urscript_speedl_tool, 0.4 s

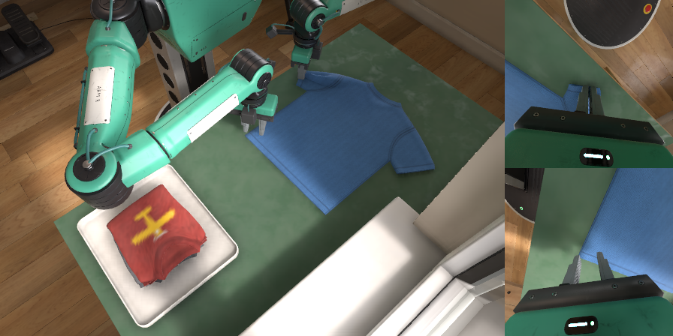R -19 808 579, 0 100 0, 96 0 -27, 31. L 119 832 788, 0 100 -1, 31 0 95, 4. Base. Camera 846, -3 87 50, 100 3 0

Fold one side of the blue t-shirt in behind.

speedl(in_tool([-0.004, 0.000, 0.009, -0.01, 0.00, 0.65]), a=5) # right
rq_move(182) # right
speedl(in_tool([0.000, 0.000, 0.000, 0.00, 0.00, 0.00]), a=5) # left
rq_move(255) # left
set_base([0.000, 0.000, 0.000])
